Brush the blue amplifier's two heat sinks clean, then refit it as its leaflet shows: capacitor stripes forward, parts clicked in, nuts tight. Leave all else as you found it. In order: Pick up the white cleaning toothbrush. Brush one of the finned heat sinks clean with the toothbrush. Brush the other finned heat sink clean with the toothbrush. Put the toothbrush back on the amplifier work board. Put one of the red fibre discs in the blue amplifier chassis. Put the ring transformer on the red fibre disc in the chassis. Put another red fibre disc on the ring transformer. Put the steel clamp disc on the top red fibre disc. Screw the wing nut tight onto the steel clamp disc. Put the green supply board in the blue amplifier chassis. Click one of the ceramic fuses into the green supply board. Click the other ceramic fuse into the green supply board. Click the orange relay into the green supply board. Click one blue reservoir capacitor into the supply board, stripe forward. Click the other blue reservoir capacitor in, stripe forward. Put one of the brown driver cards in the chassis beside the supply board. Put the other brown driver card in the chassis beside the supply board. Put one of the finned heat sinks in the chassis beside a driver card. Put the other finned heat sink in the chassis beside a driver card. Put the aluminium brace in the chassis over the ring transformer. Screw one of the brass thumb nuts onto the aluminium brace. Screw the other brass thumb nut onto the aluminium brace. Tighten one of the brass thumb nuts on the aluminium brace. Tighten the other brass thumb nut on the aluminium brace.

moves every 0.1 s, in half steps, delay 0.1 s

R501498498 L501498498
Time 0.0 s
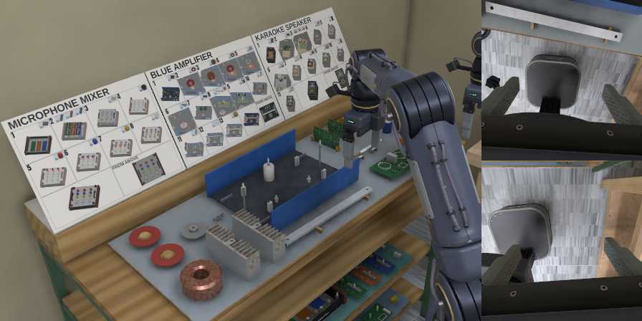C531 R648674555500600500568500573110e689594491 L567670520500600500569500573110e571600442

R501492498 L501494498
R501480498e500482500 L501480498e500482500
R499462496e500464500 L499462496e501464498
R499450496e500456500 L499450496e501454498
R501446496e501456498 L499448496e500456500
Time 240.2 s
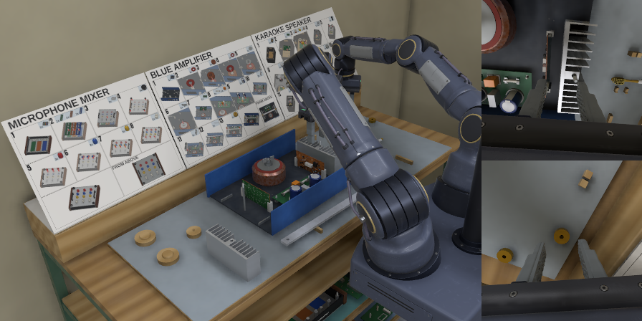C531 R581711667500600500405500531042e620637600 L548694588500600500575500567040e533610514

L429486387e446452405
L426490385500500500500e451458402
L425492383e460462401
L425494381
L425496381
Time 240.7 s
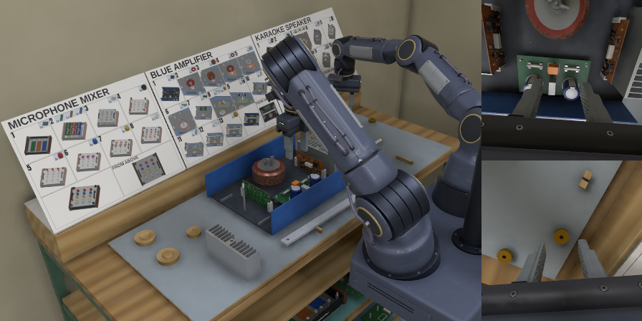C531 R581711667500600500405500531042e620637600 L529690559500600500575500567050e521597489

L423496382
L425498383
L426500385
L425502383
L426504385
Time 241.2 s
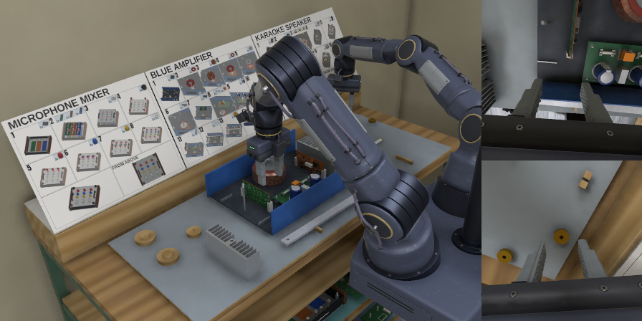C531 R581711667500600500405500531042e620637600 L511690531500600500575500567050e519589462

L426506382
L428508386
L432512393
L443514408
L459516436e495508476
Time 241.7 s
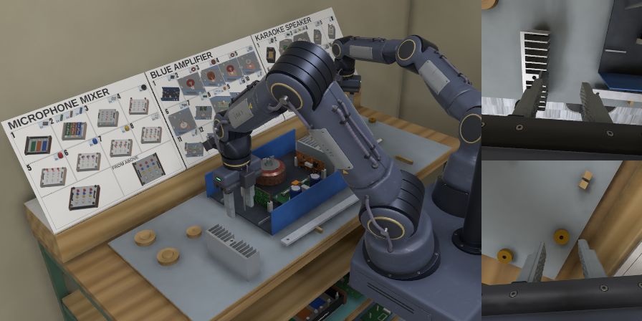C531 R581711667500600500405500531042e620637600 L490692499500600500575500567050e523586446

L477514463
L491510483
hold
hold
hold
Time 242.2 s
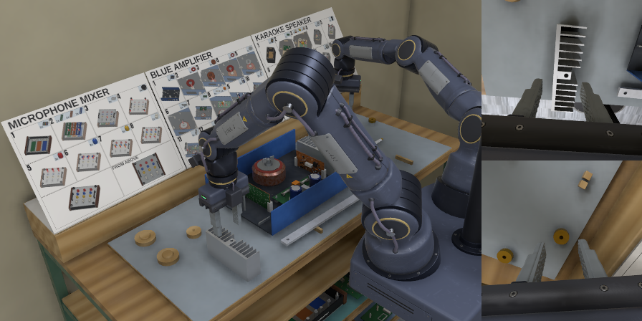C531 R581711667500600500405500531042e620638600 L484695489500600500575500567050e523587442

hold
hold
L504500501
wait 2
L501498499
hold
L501500499
L501510499
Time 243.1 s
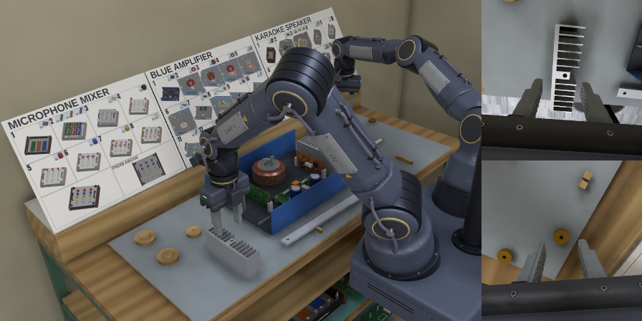C531 R581711667500600500405500531042e620638600 L484695490500600500575500567050e523587443

L501524499
L500540497
L500552497
L501550496
L501542499
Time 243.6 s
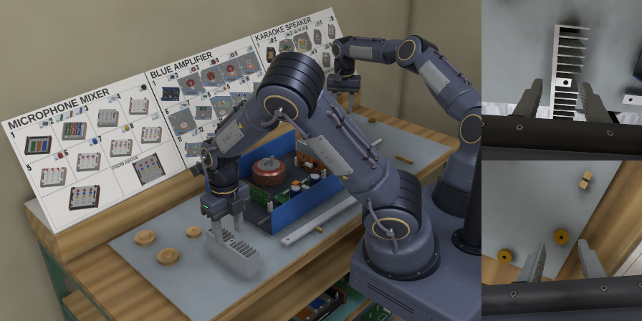C531 R581711667500600500405500531042e620638600 L484703490500600500575500567050e518590445

L501526499
L501516499
hold
L501500499
hold
